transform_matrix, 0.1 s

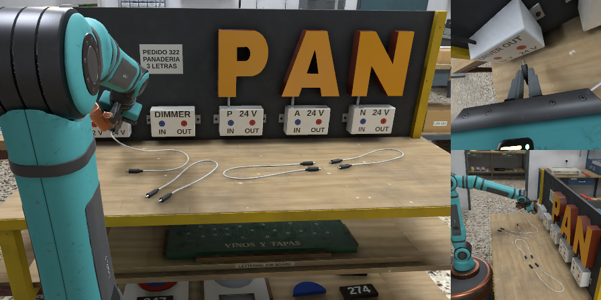R 661 -119 84, 62 16 -77, -28 -87 -40, 10. Camera -458 -14 440, 86 -36 -37, -38 -92 1
matrix: 0.731 -0.282 0.621 0.661 -0.468 -0.870 0.156 -0.119 0.497 -0.405 -0.768 0.084; gripper: 0.010

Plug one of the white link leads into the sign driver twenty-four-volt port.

matrix: 0.737 -0.287 0.611 0.670 -0.470 -0.869 0.158 -0.122 0.486 -0.404 -0.775 0.084; gripper: 0.000
